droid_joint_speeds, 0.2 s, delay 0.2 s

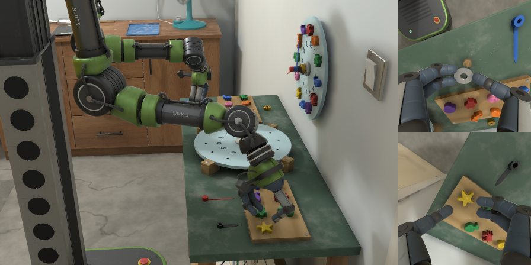R joints 19 -1 90 -27 -53 -139, 489 -410 50, 5 -5 -100, -63 77 -7, 39, tips 0 -28 129, 12 27 130, -12 27 130. L joints 3 -15 102 -38 -70 -110, 387 302 37, 0 0 -100, 41 91 0, 24, tips 0 21 129, 12 -21 131, -12 -20 131. Torso joints 746. Base. Camera 277 -1315 728, 6 89 -44, 100 -7 -1

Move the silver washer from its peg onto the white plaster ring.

[0.00, 0.00, 0.00, 0.00, 0.00, 0.00, 0.69, 0.000, 0.000, 0.000, 0.000, 0.000, 0.000, 0.000, 0.000, 0.000, -0.58, 0.16, 0.05, 0.03, -0.18, -0.10, 0.93, 0.000, 0.000, 0.000, 0.000, 0.000, 0.000, 0.000, 0.000, 0.000, 0.000, 0.000, 0.000, 0.00]
